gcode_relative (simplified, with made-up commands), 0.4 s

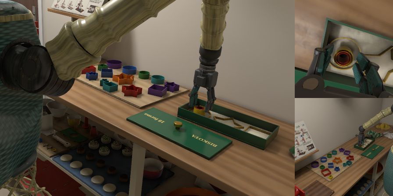R 622 -528 53, 0 0 -100, -18 -98 0, 61. Base. Camera -545 -835 533, 84 40 -37, 46 -88 9

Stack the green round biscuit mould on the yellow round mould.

G91 G1 X27.7 Y42.9 Z26.4 A0.1 B-0.2 C-8.5 S73.0
